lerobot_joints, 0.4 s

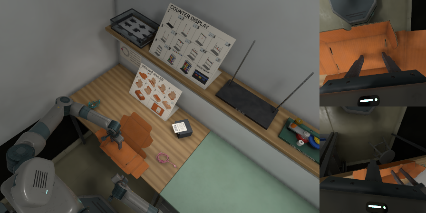R joints 47 41 -92 141 20 -77 107, 397 -62 861, 37 37 -85, 3 91 41, 0. L joints 67 34 -91 106 68 -82 71, 542 146 843, 0 0 -100, 4 100 0, 70. Torso joints 791. Base. Camera 145 -397 2308, 49 30 -82, 64 -76 11
{"right_j1.pos": 47.2, "right_j2.pos": 40.7, "right_j3.pos": -92.2, "right_j4.pos": 140.9, "right_j5.pos": 20.0, "right_j6.pos": -77.1, "right_j7.pos": 106.7, "right_grip.pos": 0, "left_j1.pos": 67.0, "left_j2.pos": 34.4, "left_j3.pos": -90.6, "left_j4.pos": 105.7, "left_j5.pos": 67.7, "left_j6.pos": -82.2, "left_j7.pos": 70.9, "left_grip.pos": 55, "t1.pos": 790.5, "forward.pos": 0.0, "left.pos": 0.0, "turn_left.pos": 0.0}

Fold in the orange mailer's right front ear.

{"right_j1.pos": 46.8, "right_j2.pos": 40.6, "right_j3.pos": -92.4, "right_j4.pos": 140.9, "right_j5.pos": 18.8, "right_j6.pos": -77.3, "right_j7.pos": 106.8, "right_grip.pos": 0, "left_j1.pos": 66.3, "left_j2.pos": 34.1, "left_j3.pos": -90.8, "left_j4.pos": 104.8, "left_j5.pos": 67.1, "left_j6.pos": -81.6, "left_j7.pos": 70.4, "left_grip.pos": 55, "t1.pos": 790.4, "forward.pos": 0.0, "left.pos": -0.1, "turn_left.pos": 0.0}
